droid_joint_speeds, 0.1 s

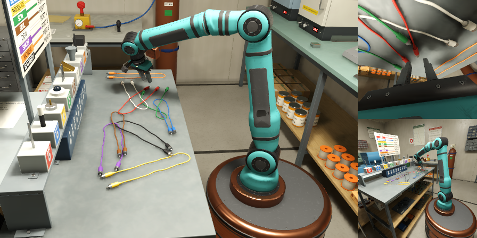R joints 27 8 104 -25 77 113, 582 -366 860, -28 -31 -91, 74 -68 0, 31. Base. Camera 594 1147 1521, -10 -86 -51, -99 10 4

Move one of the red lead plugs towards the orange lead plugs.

[0.00, 0.00, 0.00, 0.00, 0.00, 0.00, 0.71, 0.000, 0.000, 0.00]
